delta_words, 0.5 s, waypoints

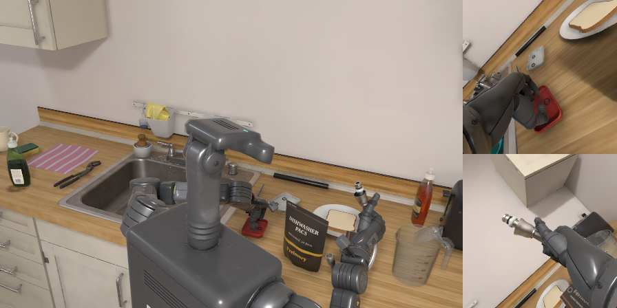R 369 633 961, -12 -11 99, 89 -44 6, 0, tips 65 96 79, 23 43 57, 5 43 52, -12 42 47, -28 39 51. L 111 844 1158, 4 99 9, -45 10 -89, 12, tips 17 -28 106, 17 -66 108, 7 -43 74, -10 -40 66, -21 -39 59. Base. Camera 865, 1 45 90, 100 -2 0

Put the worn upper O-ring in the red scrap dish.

R right 0 tipaway 0t500499501i500502498m500503500r500502499l500501499 L right 23 up 161 near 23 cw 19 tipleft 3 open 1t500501500i500499500m500500501r500500500l500500500 B500500500
